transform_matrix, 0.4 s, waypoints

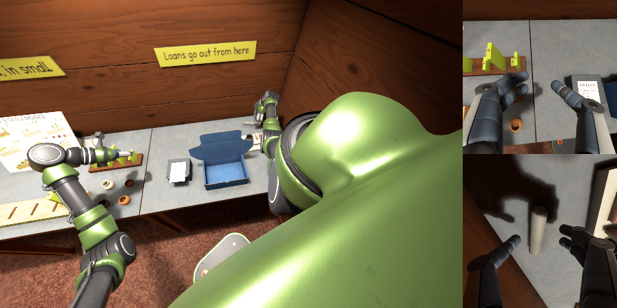R 582 -709 854, 12 16 -98, -80 60 0, 61, tips 0 -40 146, 12 39 147, -12 39 147. L 692 49 1041, 48 -39 -79, -64 -77 -1, 35, tips 0 27 145, 12 -26 147, -12 -26 147. Base. Head -41 55. Camera 89 -50 1598, 43 -38 -82, -66 -75 0
right matrix: -0.592 -0.796 0.122 0.582 -0.780 0.605 0.160 -0.709 -0.201 0.000 -0.980 0.854; gripper: 0.061; thumb: 0.000 -0.040 0.146; index: 0.012 0.039 0.147; middle: -0.012 0.039 0.147
left matrix: 0.606 -0.638 0.475 0.692 -0.507 -0.770 -0.387 0.049 0.613 -0.006 -0.790 1.041; gripper: 0.035; thumb: 0.000 0.027 0.145; index: 0.012 -0.026 0.147; middle: -0.012 -0.026 0.147
base: 0.000 0.000 0.000
head: -0.722 0.962

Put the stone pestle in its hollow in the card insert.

right matrix: -0.591 -0.797 0.126 0.611 -0.779 0.605 0.167 -0.689 -0.210 0.000 -0.978 0.854; gripper: 0.062; thumb: 0.000 -0.039 0.146
left matrix: 0.607 -0.638 0.475 0.692 -0.506 -0.770 -0.387 0.049 0.613 -0.006 -0.790 1.041
